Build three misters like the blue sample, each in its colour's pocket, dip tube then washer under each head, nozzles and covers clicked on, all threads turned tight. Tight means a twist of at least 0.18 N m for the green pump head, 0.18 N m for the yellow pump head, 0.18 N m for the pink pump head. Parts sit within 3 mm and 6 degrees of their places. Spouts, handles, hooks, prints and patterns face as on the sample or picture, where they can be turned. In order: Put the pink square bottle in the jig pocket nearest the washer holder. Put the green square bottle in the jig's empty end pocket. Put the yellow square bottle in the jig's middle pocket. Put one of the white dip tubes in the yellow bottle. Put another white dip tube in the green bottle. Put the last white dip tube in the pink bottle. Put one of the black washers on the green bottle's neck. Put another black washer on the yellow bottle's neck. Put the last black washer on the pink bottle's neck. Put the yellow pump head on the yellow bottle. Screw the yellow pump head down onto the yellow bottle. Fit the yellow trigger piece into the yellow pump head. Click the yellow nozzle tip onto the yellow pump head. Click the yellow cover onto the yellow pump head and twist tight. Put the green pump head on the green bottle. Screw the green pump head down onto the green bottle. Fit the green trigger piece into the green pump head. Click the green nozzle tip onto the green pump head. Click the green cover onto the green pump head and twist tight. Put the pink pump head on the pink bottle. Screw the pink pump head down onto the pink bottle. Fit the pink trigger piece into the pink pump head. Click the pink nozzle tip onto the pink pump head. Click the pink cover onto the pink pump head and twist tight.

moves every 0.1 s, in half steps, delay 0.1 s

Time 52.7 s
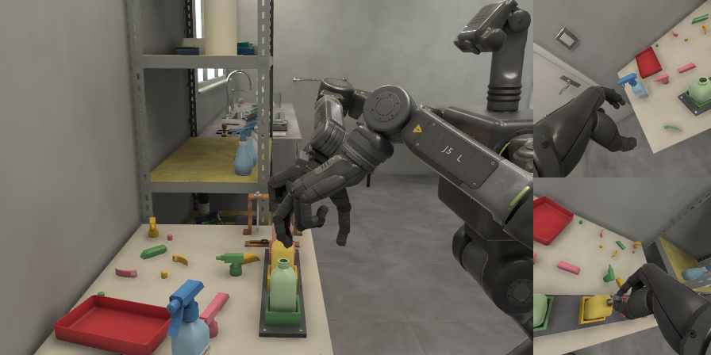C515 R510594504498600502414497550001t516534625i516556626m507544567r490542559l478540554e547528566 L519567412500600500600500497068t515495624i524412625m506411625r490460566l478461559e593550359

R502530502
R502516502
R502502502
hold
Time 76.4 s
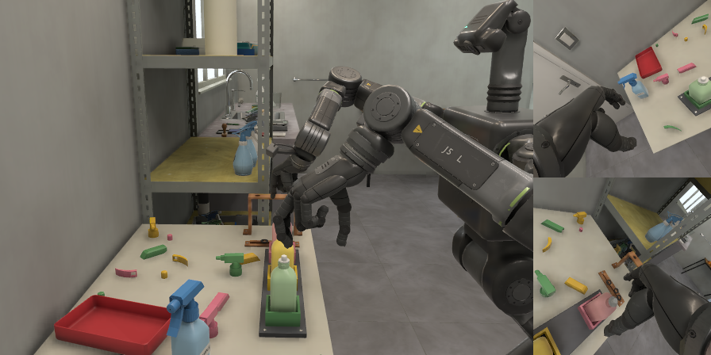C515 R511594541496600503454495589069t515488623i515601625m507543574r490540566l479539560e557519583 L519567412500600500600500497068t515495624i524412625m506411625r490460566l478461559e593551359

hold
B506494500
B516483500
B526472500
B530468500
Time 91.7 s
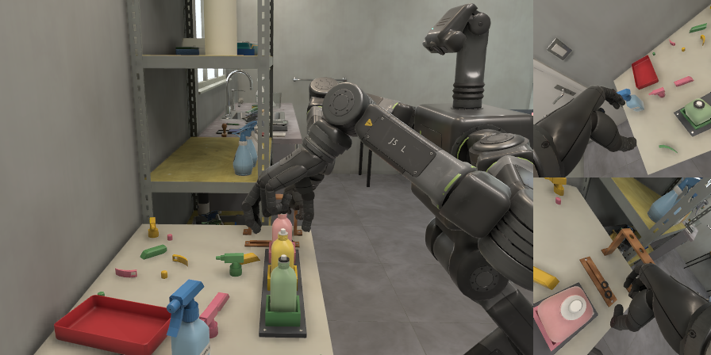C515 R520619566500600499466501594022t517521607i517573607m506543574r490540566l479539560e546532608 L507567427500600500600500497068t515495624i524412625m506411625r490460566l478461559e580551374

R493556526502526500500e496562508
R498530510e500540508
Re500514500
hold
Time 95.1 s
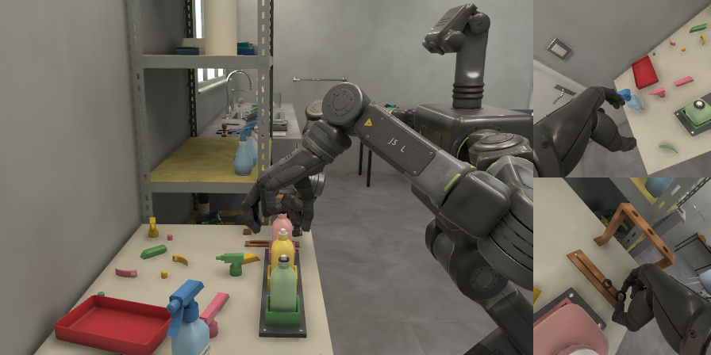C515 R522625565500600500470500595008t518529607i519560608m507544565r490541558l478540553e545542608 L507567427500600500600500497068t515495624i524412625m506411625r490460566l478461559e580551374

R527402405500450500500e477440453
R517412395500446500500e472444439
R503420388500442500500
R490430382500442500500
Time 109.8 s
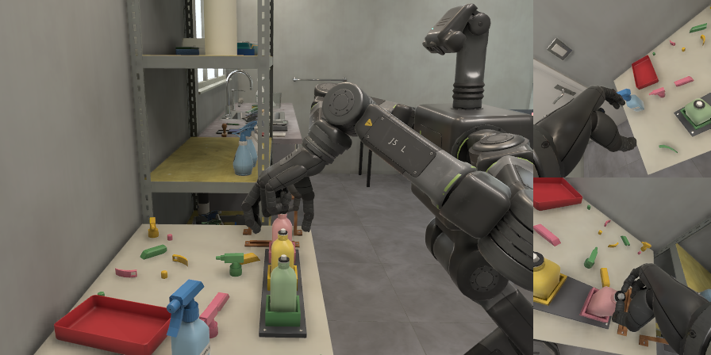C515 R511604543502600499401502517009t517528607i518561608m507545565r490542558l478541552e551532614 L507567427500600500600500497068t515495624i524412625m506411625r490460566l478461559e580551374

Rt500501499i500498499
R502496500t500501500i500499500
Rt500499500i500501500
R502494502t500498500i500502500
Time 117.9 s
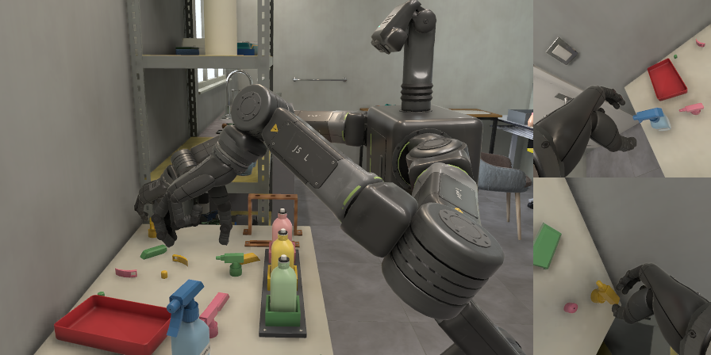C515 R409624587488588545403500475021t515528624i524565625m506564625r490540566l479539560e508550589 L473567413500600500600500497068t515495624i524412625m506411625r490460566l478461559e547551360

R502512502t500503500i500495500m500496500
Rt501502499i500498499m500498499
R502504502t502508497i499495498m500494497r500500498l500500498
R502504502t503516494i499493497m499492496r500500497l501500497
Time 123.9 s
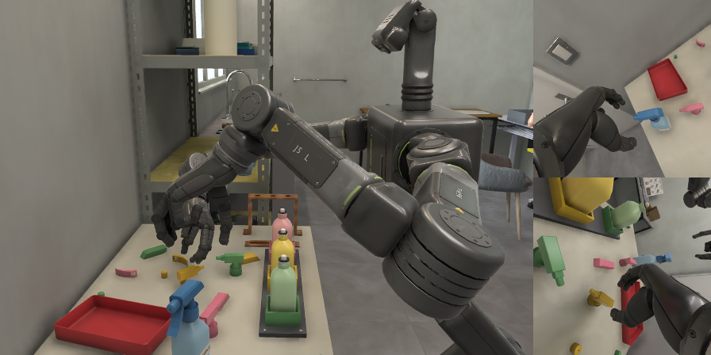C515 R454616502463591480549500413046t514517624i524577625m507577625r490541561l478539556e508559588 L473567413500600500600500498068t515495624i524412625m506411625r490460566l478461559e547551360

R502494496502578490500r500498503l500501503
R502494496500568490500r500499503l500500502e498434504
R502496498498562490500
R502496496500560490500r500501501e489430478
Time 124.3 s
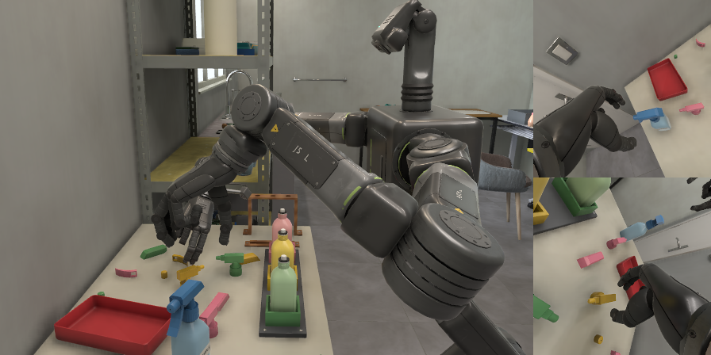C515 R454615502464593499502500400046t514517624i524577625m507578625r490539565l478539559e508546589 L473567413500600500600500498068t515495624i524412625m506411625r490460566l478461559e547551360

R502496498498558490500r500501501e489442474
R500494498498556490500
R500496500498556490500
R500496500496568490500
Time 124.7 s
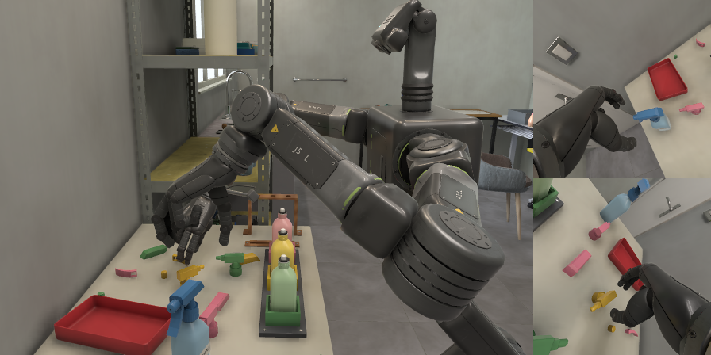C515 R454615501472595511464500407046t514517624i524577625m507578625r490540566l478539560e506539585 L473567413500600500600500498068t515495624i524412625m506411625r490460566l478461559e547551360

R498496500494582490500
R496496500490592490500e485526470
R496494500488600490500
R496496502486600492500e481518453
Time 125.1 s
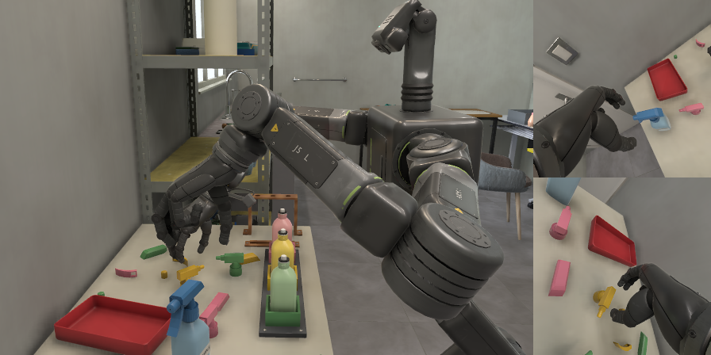C515 R453615502488598517418500443046t514517624i524577625m507578625r490540566l478539560e503543580 L473567413500600500600500497068t515495624i524412625m506411625r490460566l478461559e547551360

R498498502486602494500
R496496504484602496500
R500498504484600498500e484520444
R500500506486600502500
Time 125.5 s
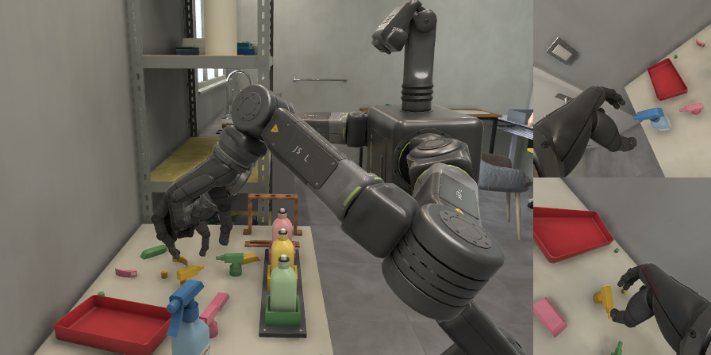C515 R453614502501600510400500509046t514517624i524577625m507578625r490540566l478539560e500548570 L473567413500600500600500498068t515495624i524412625m506411625r490460566l478461559e547551360

R502500504486598504500
R502500504488588504500e490522446
R502500504492568504500
R502500504496542504500
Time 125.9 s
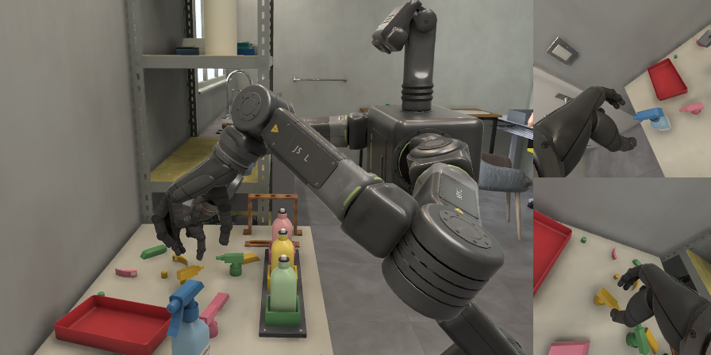C515 R453615502502600501420500560046t514517624i524577625m507578625r490540566l478539560e498552561 L473567413500600500600500498068t515495624i524412625m506411625r490460566l478461559e547551360

R504500504498520502500
R502498502
hold
hold
hold
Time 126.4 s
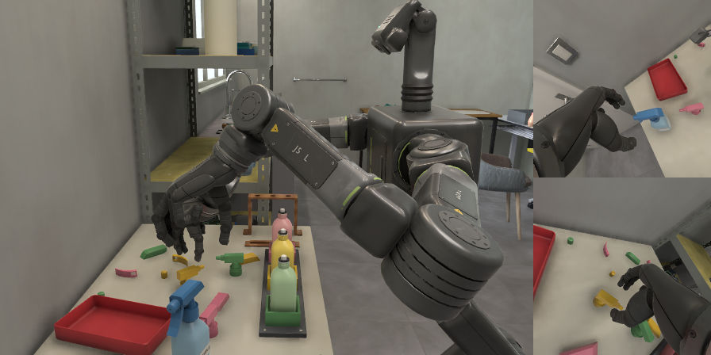C515 R453615502500600500429500570046t514517624i524577625m507578625r490540566l478539560e498553558 L473567413500600500600500497068t515495624i524412625m506411625r490460566l478461559e547551360

R502498502
R498504500500502500500t501505500i500495500m499494500
R490516496500506500500t501511500i500489500m499489500
R488532492500508500500t500511500i500488500m500488500
R490544494t500510500i500488500m500488500
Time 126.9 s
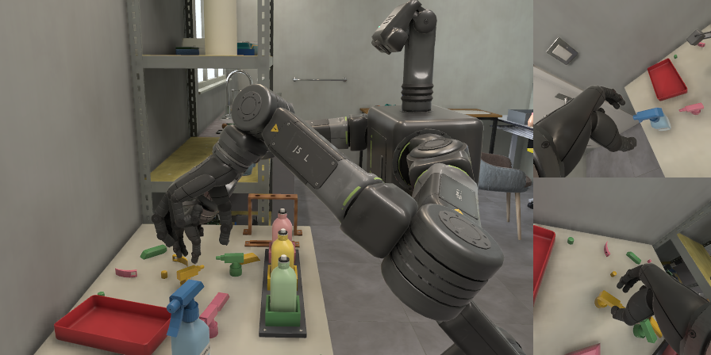C515 R451618501501600500431500572027t515526624i524568625m506568625r490540566l478539560e498555555 L473567413500600500600500498068t515495624i524412625m506411625r490460566l478461559e547551360

R496544496500504500500t500510500i500495500m500495500
R500536502t500505500i500495500m500495500
R502522502t500503500i500496500m500496500e502506494
Rt500503499i500497499m500497499
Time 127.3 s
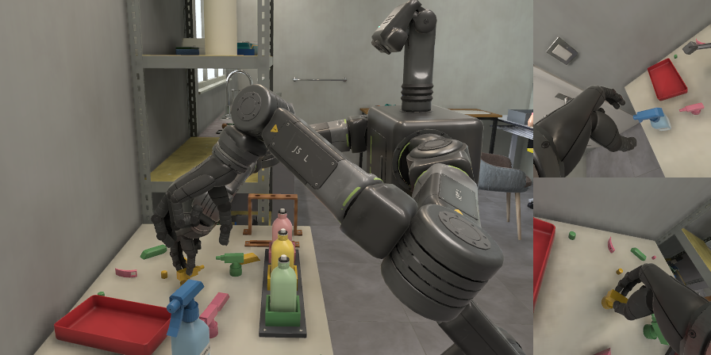C515 R451626500501600500432500574015t515531625i524561626m506561626r490540566l478539560e498559553 L473567413500600500600500498068t515495624i524412625m506411625r490460566l478461559e547551360

Rt501510496i499495498m500496497r500500498l501501498
Rt502517494i499493497m500493496r500500497
Rt502517494r500500497l501501497
Rr500500497
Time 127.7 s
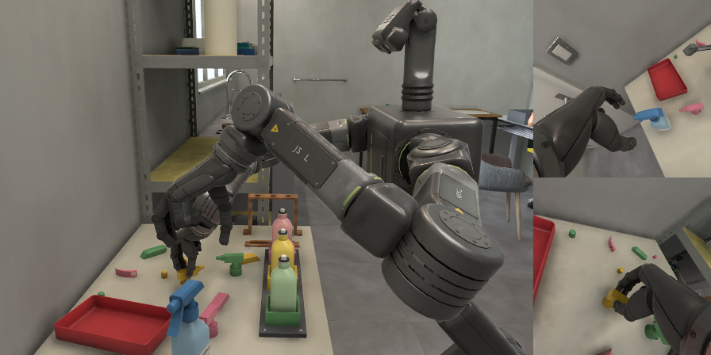C515 R451626500501600500432500573013t515532624i524560625m507561625r490540563l479540557e498559552 L473567413500600500600500498068t515495624i524412625m506411625r490460566l478461559e547551360

Ri498493498r500500497l500500498
R502498502t502516495r500500497l500500498
R502488502r500500497l500500498
R502474502500498500500
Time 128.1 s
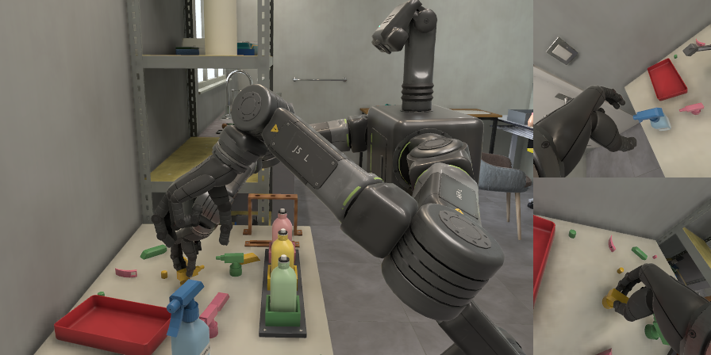C515 R451626500501600500432500573013t515533624i523561625m507561625r490540559l479540554e498559553 L473567413500600500600500498068t515495624i524412625m506411625r490460566l478461559e547551360

R504452508498490502500i499492497r500501498l500501498
R509434518498480502500
R517418538500458500500
R528410555500440500500r500501499l500501498e517434608
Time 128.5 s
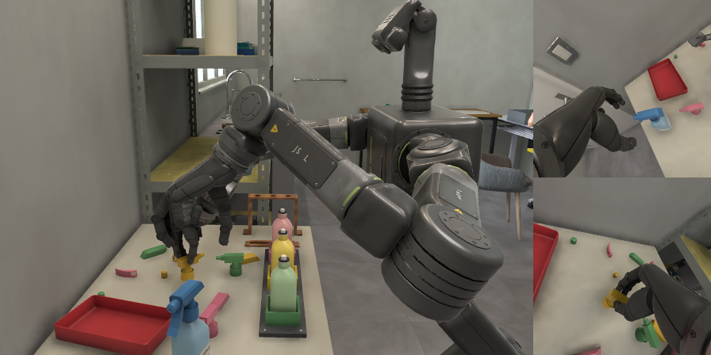C515 R452614503500600500422500563013t515533624i524561625m507561625r490541558l478541552e498552562 L473567413500600500600500498068t515495624i524412625m506411625r490460566l478461559e547551360

R532412565500432500500e532434623
R534420563500436500500e544444619
R528436551500452500500r499501499
R519452535500470500500
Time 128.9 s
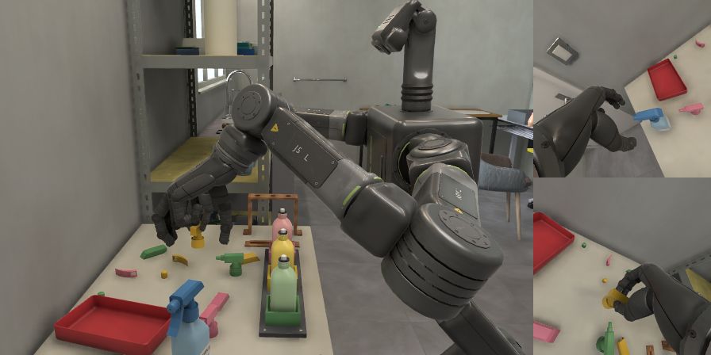C515 R457600514500600500404500528013t515533624i524561625m507561625r490542557l478542551e504542580 L473567413500600500600500497068t515495624i524412625m506411625r490460566l478461559e547551360

R509474518500486498500
hold
R502498502
hold
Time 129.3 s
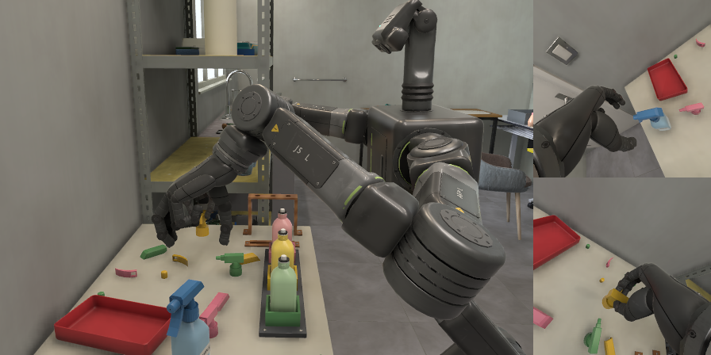C515 R459595517500600500402500519013t515533624i524561625m507561625r490542556l478542551e508539588 L473567413500600500600500498068t515495624i524412625m506411625r490460566l478461559e547551360

hold
B497502500
B489507500
B477515500
B466522500
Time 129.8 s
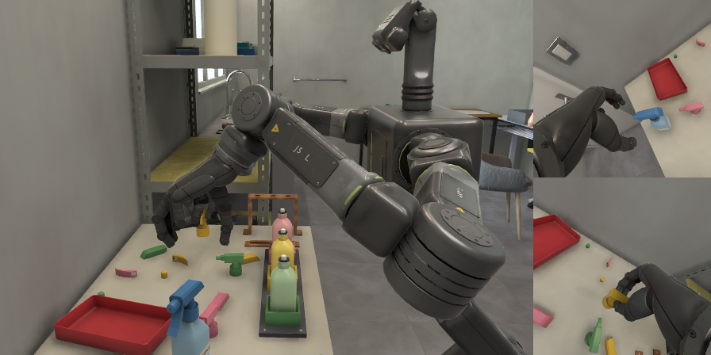C515 R461596516501600500402501519013t515533624i524561625m507561625r490542556l478542551e512539586 L475567412500600500600500497068t515495624i524412625m506411625r490460566l478461559e552551357

B457528501
B450533501
B446535500
B447535500
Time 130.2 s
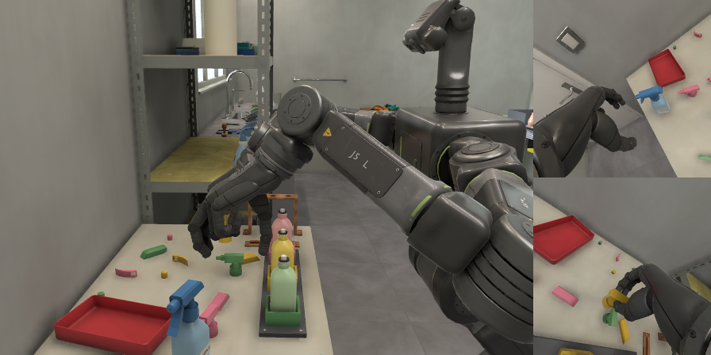C515 R480595503500600500402500519013t515533624i524561625m507561625r490542556l478542551e532539572 L494567399500600500600500498068t515495624i524412625m506411625r490460566l478461559e571551343

B452532500
B458527501
B466522500
B478514500
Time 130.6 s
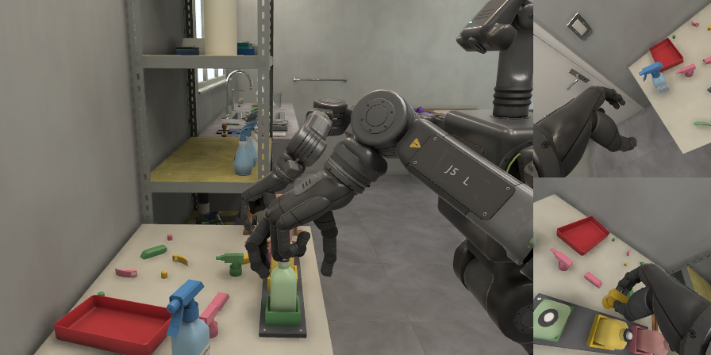C515 R500595489500600500402500519013t515533624i524561625m507561625r490542556l478542551e549539560 L514567385500600501600500498068t515495624i524412625m506411625r490460566l478461559e588551331

B490506500
hold
hold
hold
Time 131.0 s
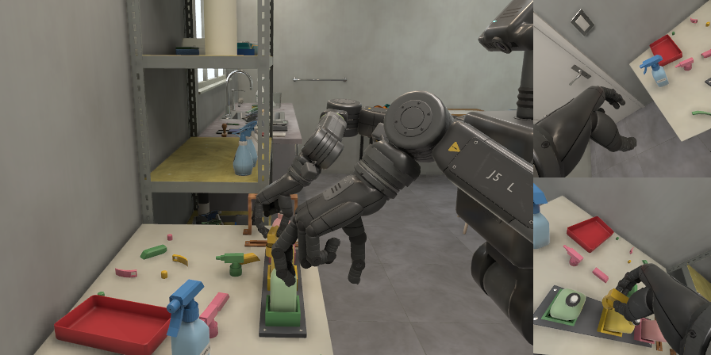C515 R503595487500600500402500519013t515533624i524561625m507561625r490542556l478542551e552539558 L517567383500600500600500498068t515495624i524412625m506411625r490460566l478461559e591551330

hold
hold
hold
hold
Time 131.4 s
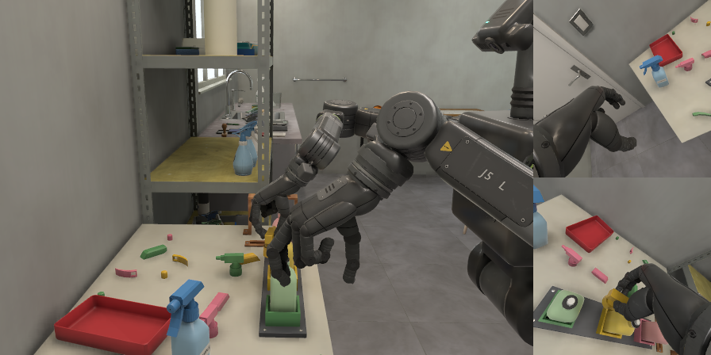C515 R503595487500600500402500519013t515533624i524561625m507561625r490542556l478542551e552539558 L517567382500600500600500498068t515495624i524412625m506411625r490460566l478461559e591551329

hold
R509484522500484500500
R519466541500464500500
R528448563500438500500 L504496502
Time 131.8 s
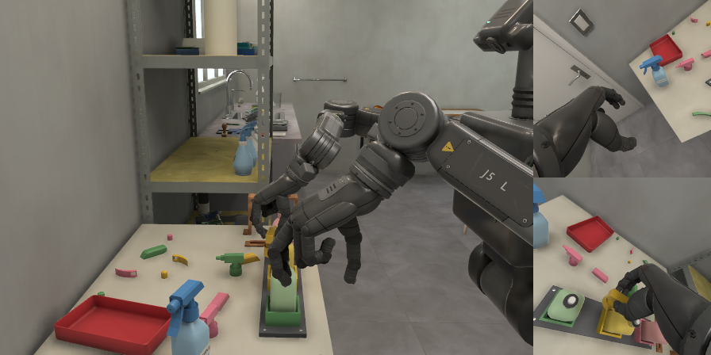C515 R504594489501600500401501512013t515533624i524561625m507561625r490542556l478542551e555538564 L517567382500600500600500498068t515495624i524412625m506411625r490460566l478461559e591551330

R532442571500420500500
R528456565500430502500
R521474547498452502500e562498556
R513492528500472500500
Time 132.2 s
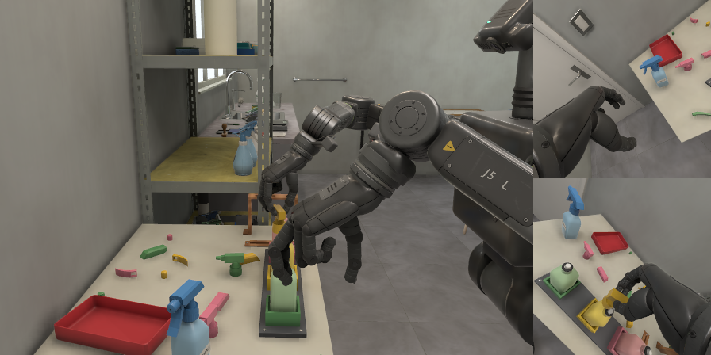C515 R509585501500600501405500467013t515533624i524561625m507561625r490542556l478542551e571537580 L517567383500600500600500498068t515495624i524412625m506411625r490460566l478461559e591551329

R506494516500486500500
R502498506500494498500
R502498504
hold
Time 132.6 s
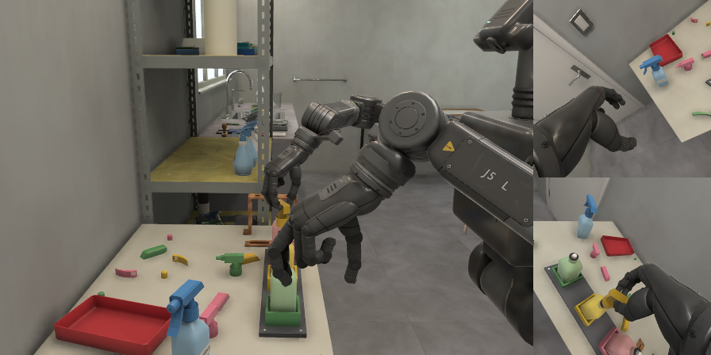C515 R510584504500600500409500458013t515533624i524561625m507561625r490542556l478542551e573537583 L517567382500600500600500498068t515495624i524412625m506411625r490460566l478461559e591551329

hold
R502502502
R502506500500498502500
R502510500
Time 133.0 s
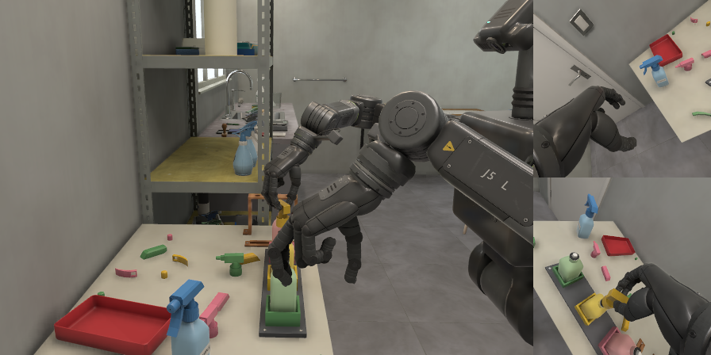C515 R510584504500600500409500458013t515533624i524561625m507561625r490542556l478542551e573538583 L517567383500600500600500498068t515495624i524412625m506411625r490460566l478461559e591551329

R502510500
R502512502500498502500
R502512502
R502512502
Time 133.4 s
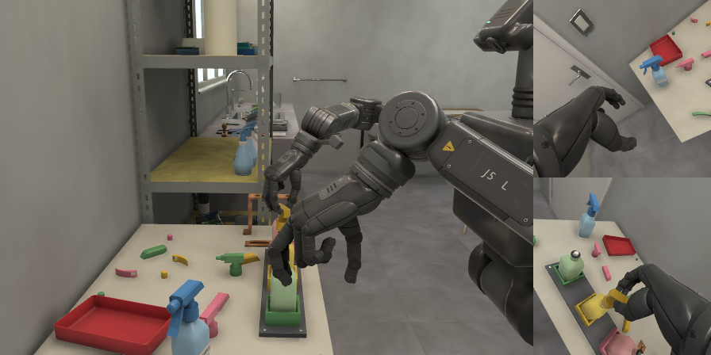C515 R510587504499600500410499456013t515533624i524561625m507561625r490542556l478542551e574539583 L517567383500600500600500498068t515495624i524412625m506411625r490460566l478461559e591551329

R502510502
R502510502
R502510500
R502510500
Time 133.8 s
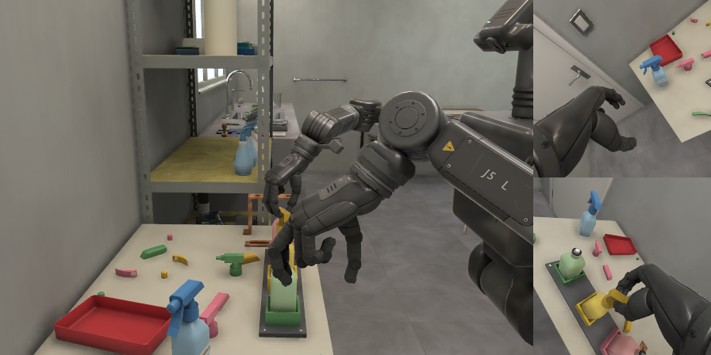C515 R510589504499600501410499456013t515533624i524561625m507561625r490542556l478542551e574540583 L517567383500600500600500498068t515495624i524412625m506411625r490460566l478461559e591551329

R502508500
hold
hold
R500500502500526500500
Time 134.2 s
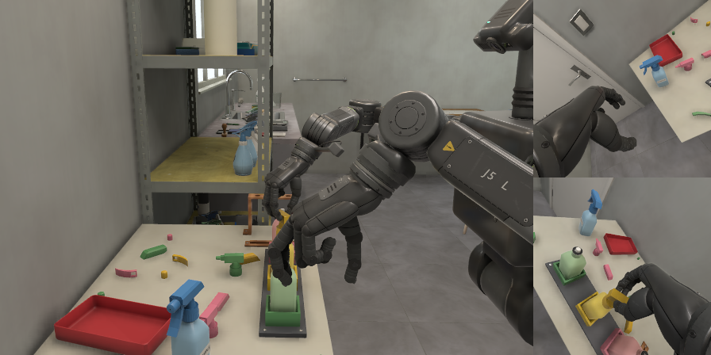C515 R511590504499600500410499456013t515533624i524561625m507561625r490542556l478542551e573541583 L517567383500600500600500498068t515495624i524412625m506411625r490460566l478461559e591551329

R500500502500556498500
R502502502500584498500e457484461
R502502500500602500500t503516495m499492497
R502502502502612500500
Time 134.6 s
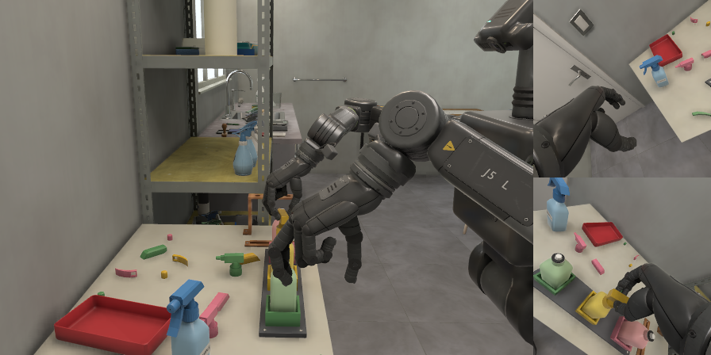C515 R511590505500600500400500496013t515533624i524561625m507561625r490542556l478542551e569539580 L517567383500600500600500498068t515495624i524412625m506411625r490460566l478461559e591551329

R502502500502612500500
R502502502502600500500e438492420
R502502502500578500500e458474437
R502500502500546500500
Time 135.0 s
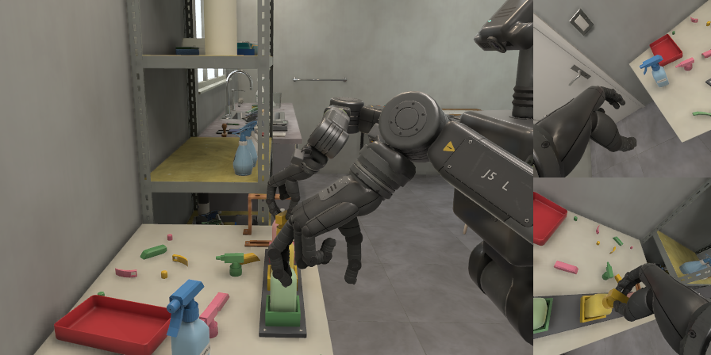C515 R511591504500600501425500566013t515533624i524561625m507561625r490542556l478542551e555536562 L517567382500600500600500498068t515495624i524412625m506411625r490460566l478461559e591551329

hold
hold
hold
hold
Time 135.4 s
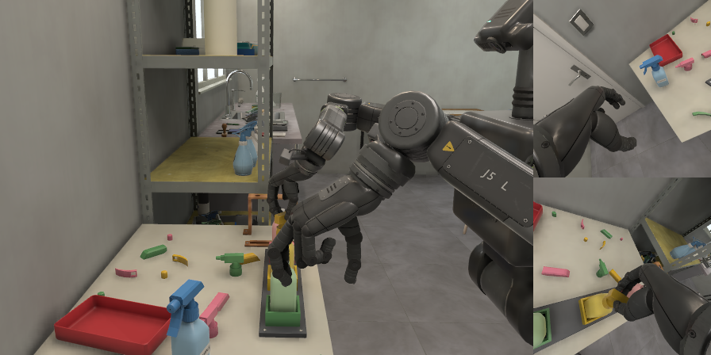C515 R511590504500600501430499572013t515533624i524561625m507561625r490542556l478542551e554535560 L517567383500600500600500498068t515495624i524412625m506411625r490460566l478461559e591551329

R502498504t502508498i500496499m499496499e500490496
R502496504t500499500i500499500m500499500e502478498
R502488502i500501500m500501500e504474498
R502478502500496500500t500499500i500502500m500502500e506472500
R502472502500480500500t500499500i500503500m500502500
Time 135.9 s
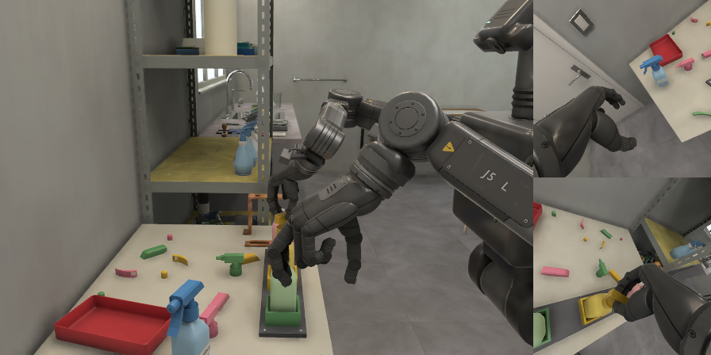C515 R511589504500600501430500572017t515530624i524562625m506562625r490542556l478542551e554530560 L517567382500600500600500498068t515495624i524412625m506411625r490460566l478461559e591551329

R502470502500458500500t500498500i500503500m500503500
R502480502500424500500t500492500i500508500m500509500r500500503l500499503
R502488502500392500500t500490500i500510500m500510500r500499504
R502494504500380500500m500508500r501497504l501498506
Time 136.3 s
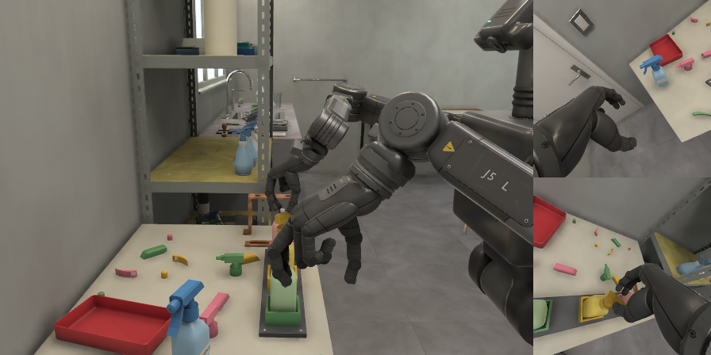C515 R511585504500600501409500542028t515525624i524568625m506569625r490542558l478541552e562530570 L517567382500600500600500498068t515495624i524412625m506411625r490460566l478461559e591551329

R502496504498378500500r500499505l501499503
R502498502498390502500r500500504l500500503
R500496500498398502500r500501503l500500502
R500498500498406502500r500500502
